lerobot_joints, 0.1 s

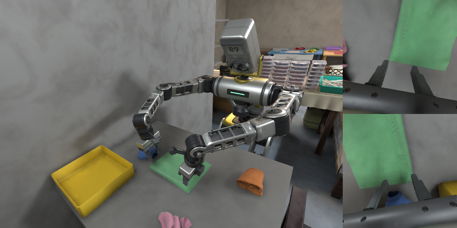R joints 93 27 -100 56 106 -88 -64, 560 -199 86, -13 10 -99, 99 4 -12, 50. L joints 93 6 -104 47 116 -78 -49, 558 14 80, -10 -23 -97, -99 -4 11, 50. Torso joints 330. Base. Camera 943 330 637, -63 -63 -45, -68 73 -8
{"right_j1.pos": 93.3, "right_j2.pos": 26.9, "right_j3.pos": -100.0, "right_j4.pos": 56.0, "right_j5.pos": 105.7, "right_j6.pos": -88.3, "right_j7.pos": -64.2, "right_grip.pos": 46, "left_j1.pos": 93.3, "left_j2.pos": 5.7, "left_j3.pos": -103.9, "left_j4.pos": 47.2, "left_j5.pos": 116.2, "left_j6.pos": -78.3, "left_j7.pos": -48.9, "left_grip.pos": 46, "t1.pos": 330.5, "forward.pos": 0.0, "left.pos": 0.0, "turn_left.pos": 0.0}

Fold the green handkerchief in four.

{"right_j1.pos": 94.5, "right_j2.pos": 34.8, "right_j3.pos": -100.4, "right_j4.pos": 65.9, "right_j5.pos": 106.2, "right_j6.pos": -83.7, "right_j7.pos": -64.2, "right_grip.pos": 46, "left_j1.pos": 95.6, "left_j2.pos": 14.5, "left_j3.pos": -105.4, "left_j4.pos": 64.1, "left_j5.pos": 114.3, "left_j6.pos": -70.0, "left_j7.pos": -41.9, "left_grip.pos": 46, "t1.pos": 331.2, "forward.pos": 0.0, "left.pos": 0.0, "turn_left.pos": 0.0}
